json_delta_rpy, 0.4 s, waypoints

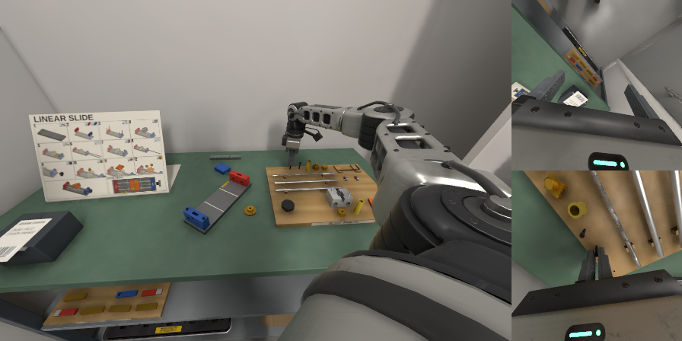R 444 -580 58, 0 0 -100, -51 86 0, 7. L 420 262 301, 0 0 -100, 0 100 0, 110. Base. Head -43 36. Camera 104 -60 450, 59 -55 -59, -68 -73 0

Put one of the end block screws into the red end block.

{"right": {"position": {"x": 2.4, "y": 9.8, "z": 28.6}, "rotation": {"roll": 0.0, "pitch": -0.1, "yaw": 4.9}, "grip": 0.00}, "left": {"position": {"x": 0.1, "y": 0.1, "z": 0.0}}, "base": {"forward": -0.1, "left": 0.0, "turn_left": 0.0}}
